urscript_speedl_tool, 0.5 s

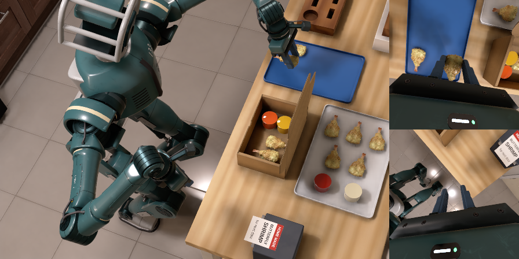R -175 1355 670, 29 93 23, 61 1 -79, 30. L 159 1458 1124, 33 93 -14, -41 1 -91, 39. Base. Camera 1563, -9 85 52, 99 11 0

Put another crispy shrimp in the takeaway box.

speedl(in_tool([0.000, 0.000, 0.000, 0.00, 0.00, 0.00]), a=5) # right
rq_move(185) # right
speedl(in_tool([0.040, 0.212, -0.051, 0.01, 0.03, -0.02]), a=5) # left
rq_move(169) # left
set_base([0.000, 0.000, 0.000])
